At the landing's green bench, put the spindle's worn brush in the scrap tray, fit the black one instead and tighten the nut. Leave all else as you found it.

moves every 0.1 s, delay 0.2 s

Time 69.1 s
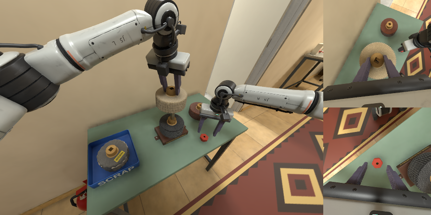C541 R563620337500600499405500531068e616538286 L516562350517593532588501452045e442521293 E493541

hold
L500498500500500500500
hold
R500501499500500500495 L500500499
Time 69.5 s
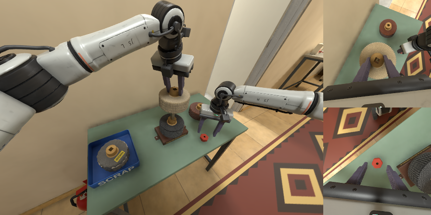C541 R563620337500600500405500531068e616538286 L517563351517593532587501451045e443521293 E493541

R499509499 L499504499
R499518500500500500494 L499509499500499499500
R500525501 L500513500
R500527500 L500515500
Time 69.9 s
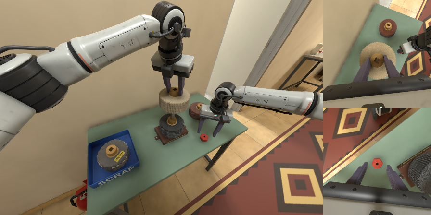C541 R563623337500600500405500531062e615539287 L517564351517593533587501451045e442522293 E493541

R500521499 L500517500
R500511500 L499522500
R500504500 L500529499
L500534499
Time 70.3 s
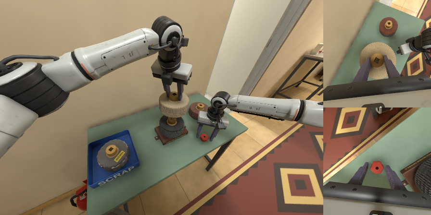C541 R563633337500600500405500531062e614543287 L517571351518593533588500452045e441525294 E493541

L500531500
L500524500
L500515499
L500507499
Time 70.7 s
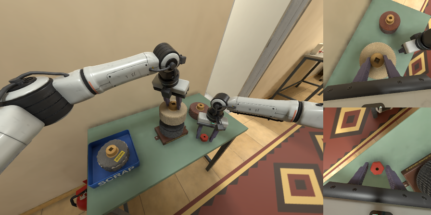C541 R563634337500600500405500531062e614543287 L517586351518593533588500452045e439534294 E493541

L500502500
L500501500
R500500500500500500460 L500502500500500500531
R500501500500500500460
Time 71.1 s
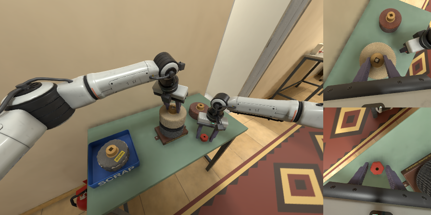C541 R563634337500600500405500531062e614543288 L517589351518593533588500452045e439535295 E493541

R500500500500500500460
R500500500
R500500500500500500460
R500500500500500500490
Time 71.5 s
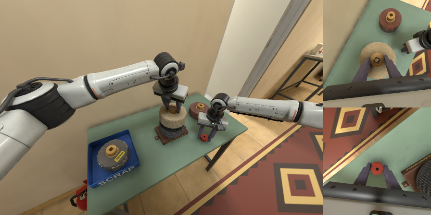C541 R563634337500600500405500531043e614543288 L517589351518593533588500452060e439535295 E493541

R500500500500500500490
R500500500500500500490
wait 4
R500490500 L500492499
R499479500 L500481500
R499464500500498500500 L500467500
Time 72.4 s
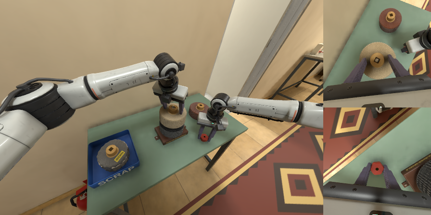C541 R563633337500600500405500531042e615543287 L517589351518593533588500452076e439534294 E493541

R498453501500495500500 L497458499500500500505
R497448501500492500500 L485459496500497500500
R496447500499490500500 L471467492500494500512
R496447501499490500500 L460479488500492500500
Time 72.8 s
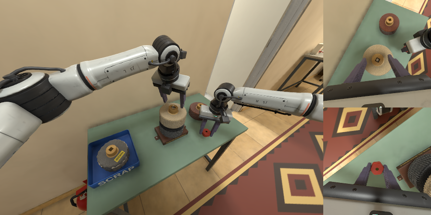C541 R562616338500600501403499526042e616536286 L516574351518593533588500453076e438526294 E493541

R495447502500490499500 L454489486499491500507
R491448503500489499500e491478506 L452495486499491501500
R485451504500488500500e485476510 L451495486499490501507
R474459507500487500500 L451495485499490500500
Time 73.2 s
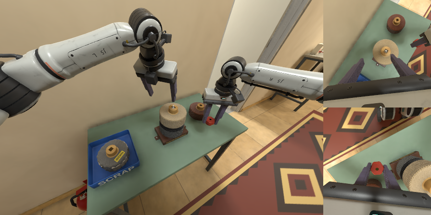C541 R561595338500600500401500513042e616530287 L500566346514593535593500462095e425523292 E493541

R463469510500487500500 L451495485499490500507
R454482513499488500500 L451495486499490501500
R450492515500489500500 L451495486499491501507
R449498514501489500500 L452495485499491500500
